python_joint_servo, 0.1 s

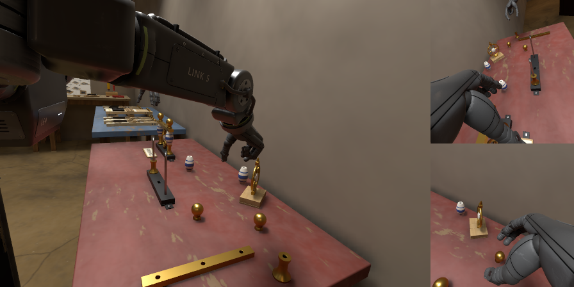R joints 112 64 -118 103 102 -38 32, 551 -227 221, -9 41 -91, 98 18 -2, 45, tips 13 10 104, 20 68 106, 5 68 105, -9 34 55, -18 32 50. L joints 48 99 -42 98 135 -81 -44, 370 422 277, -22 -20 -95, -65 76 0, 81, tips 13 10 103, 18 -89 104, 3 -90 105, -11 -90 102, -24 -88 86. Torso joints 719. Camera 336 -674 386, 33 91 -27, 94 -32 7
right.servo_j([1.950, 1.113, -2.054, 1.792, 1.781, -0.659, 0.557])
right.gripper.move(0.045)
right.move_thumb(0.013, 0.010, 0.104)
right.move_index(0.020, 0.068, 0.106)
right.move_middle(0.005, 0.068, 0.105)
right.move_ring(-0.009, 0.034, 0.055)
right.move_little(-0.018, 0.032, 0.050)
left.servo_j([0.829, 1.730, -0.737, 1.706, 2.357, -1.406, -0.769])
left.gripper.move(0.081)
left.move_thumb(0.013, 0.010, 0.103)
left.move_index(0.018, -0.089, 0.104)
left.move_middle(0.003, -0.090, 0.105)
left.move_ring(-0.011, -0.090, 0.102)
left.move_little(-0.024, -0.088, 0.086)
torso.move(0.719)

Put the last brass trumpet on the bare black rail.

right.servo_j([1.892, 1.149, -2.055, 1.628, 1.913, -0.645, 0.346])
right.move_index(0.020, 0.068, 0.105)
right.move_ring(-0.009, 0.034, 0.056)
right.move_little(-0.017, 0.032, 0.049)
left.servo_j([0.829, 1.729, -0.735, 1.706, 2.355, -1.407, -0.768])
